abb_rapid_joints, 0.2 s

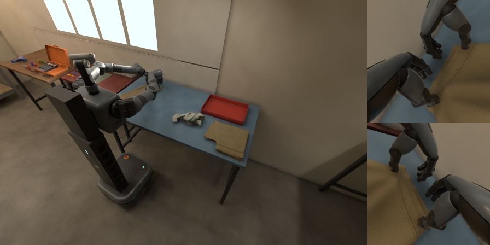R joints 77 9 -61 39 64 -48 10, 766 64 31, 3 2 -100, 83 56 4, 52, tips 17 12 124, 27 81 125, 6 81 125, -16 81 121. L joints 83 48 -94 68 95 -31 10, 764 169 30, 4 -2 -100, -88 48 -4, 52, tips 17 -13 124, 27 -81 125, 6 -81 125, -16 -81 121. Torso joints 555. Base. Camera -423 -904 965, 62 35 -70, 50 -87 1
T_ROB_R: MoveAbsJ [76.7,9.2,-60.8,38.7,64.1,-47.6,9.9], vmax, fine, tool0;
T_ROB_R: g_MoveTo 52.4;
T_ROB_R: Set_thumb [17.0,12.2,124.0];
T_ROB_R: Set_index [26.7,81.1,124.9];
T_ROB_R: Set_middle [5.6,81.1,124.9];
T_ROB_R: Set_ring [-15.7,81.4,120.7];
T_ROB_L: MoveAbsJ [83.3,48.0,-94.3,68.0,94.9,-31.5,10.0], vmax, fine, tool0;
T_ROB_L: g_MoveTo 52.1;
T_ROB_L: Set_thumb [16.7,-12.5,124.0];
T_ROB_L: Set_index [26.7,-81.2,125.1];
T_ROB_L: Set_middle [5.6,-81.1,124.8];
T_ROB_L: Set_ring [-15.7,-81.5,120.6];
Set_torso [555.5];
Set_base [0.0,0.0,0.0];

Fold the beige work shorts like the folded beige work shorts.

T_ROB_R: MoveAbsJ [76.7,8.5,-60.7,37.2,64.8,-47.0,8.7], vmax, fine, tool0;
T_ROB_R: g_MoveTo 52.9;
T_ROB_R: Set_thumb [17.1,12.0,124.0];
T_ROB_R: Set_index [26.2,81.1,124.9];
T_ROB_R: Set_middle [5.6,81.0,124.9];
T_ROB_R: Set_ring [-16.1,81.4,120.7];
T_ROB_L: MoveAbsJ [82.7,47.6,-94.1,67.5,94.9,-31.1,9.5], vmax, fine, tool0;
T_ROB_L: g_MoveTo 52.0;
T_ROB_L: Set_thumb [16.6,-12.2,124.0];
T_ROB_L: Set_index [27.0,-81.0,124.9];
T_ROB_L: Set_middle [5.6,-81.9,124.8];
T_ROB_L: Set_ring [-15.5,-81.5,120.6];
